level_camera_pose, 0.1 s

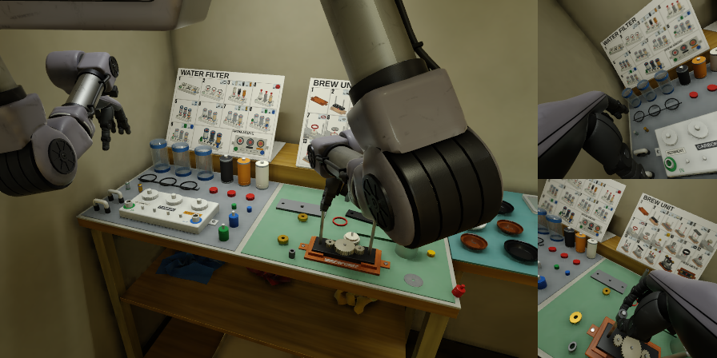R 139 426 686, -24 97 5, 29 2 96, 1, tips 15 35 124, 21 59 125, 5 45 63, -12 43 55, -28 41 51. L -408 333 862, 0 100 0, -3 0 -100, 96, tips 15 12 123, 26 -105 124, 5 -106 125, -16 -106 122, -40 -102 103. Base. Camera 569, 0 47 88, 100 -1 0
R535606421476597505529502596001t500500500i500500500m500500500r500500500l500500500 L398583466500600500497500400096t500500500i500500500m500500500r500500500l500500500 B500500500

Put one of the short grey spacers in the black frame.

R535614421476597505529502596000t505517494i499483493r500499501
